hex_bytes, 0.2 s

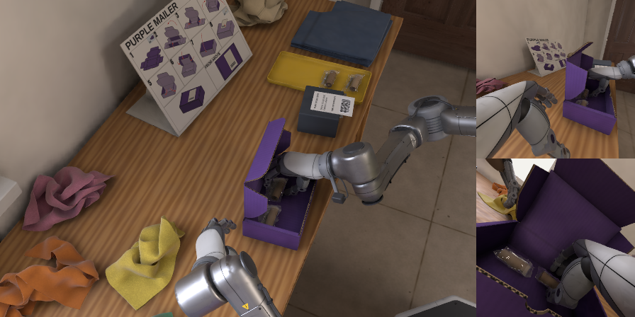R 97 1024 754, -32 94 11, -88 -34 32, 34, tips 14 25 134, 25 75 136, 7 75 135, -11 74 131. L -5 969 550, 48 81 33, 43 11 -90, 89, tips 10 2 134, 25 -103 135, 6 -104 135, -12 -104 131. Base. Camera 1832, -1 77 64, 100 1 0

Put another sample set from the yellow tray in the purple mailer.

8008008008008008009AF7FE7F27FD8008008008008137FE800800800800800800800800800241800800800800800800800800800800800800800800800
